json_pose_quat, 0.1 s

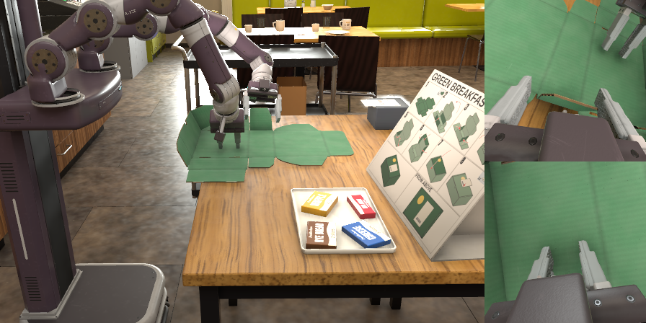R 488 -45 20, 1 51 -86, 100 0 1, 40. L 589 117 53, -1 -79 -62, -98 -11 15, 94. Base. Camera 559 -1409 520, -2 92 -38, 100 2 -2
{"right": {"position": [0.488, -0.045, 0.020], "rotation": [0.183, -0.683, -0.681, -0.190], "gripper": 0.040}, "left": {"position": [0.589, 0.117, 0.053], "rotation": [0.340, 0.691, -0.575, 0.276], "gripper": 0.094}, "base": [0.000, 0.000, 0.000]}

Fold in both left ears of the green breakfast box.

{"right": {"position": [0.487, -0.044, 0.008], "rotation": [0.177, -0.682, -0.683, -0.191]}, "left": {"position": [0.585, 0.102, 0.041], "rotation": [0.339, 0.691, -0.575, 0.277]}}
